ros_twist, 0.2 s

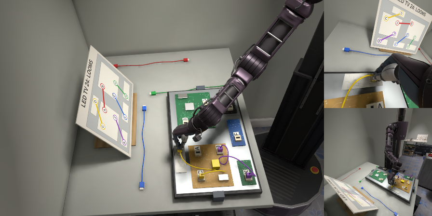R 542 -369 99, 27 11 -96, 7 -99 -10, 0, tips 13 35 106, 15 47 107, 4 42 103, -9 36 47, -18 35 43. Base. Camera 1019 -71 1040, -50 -38 -78, -55 83 -6

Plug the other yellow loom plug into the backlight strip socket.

twist: {linear: {x: -0.002, y: -0.001, z: -0.009}, angular: {x: 0.00, y: 0.00, z: 0.00}}
gripper: {position: 0.000}
thumb: {thumb_x: 0.000, thumb_y: 0.000, thumb_z: 0.000}
index: {index_x: 0.000, index_y: 0.000, index_z: 0.000}
middle: {middle_x: 0.000, middle_y: 0.000, middle_z: 0.000}
ring: {ring_x: 0.000, ring_y: 0.000, ring_z: 0.000}
little: {little_x: 0.000, little_y: 0.000, little_z: 0.000}
cmd_vel: {linear: {x: 0.000, y: 0.000}, angular: {z: 0.00}}
